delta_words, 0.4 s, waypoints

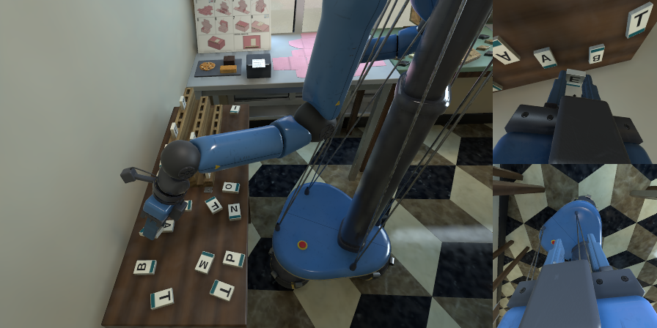R 259 685 946, -7 100 2, 80 4 59, 44. L -247 558 322, -46 87 -14, -27 -29 -92, 31. Base. Camera 1489, -4 73 68, 100 5 0

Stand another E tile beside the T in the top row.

R right 0 L left 44 up 45 away 96 tipnear 19 cw 31 tipright 4 close 15 B500500500
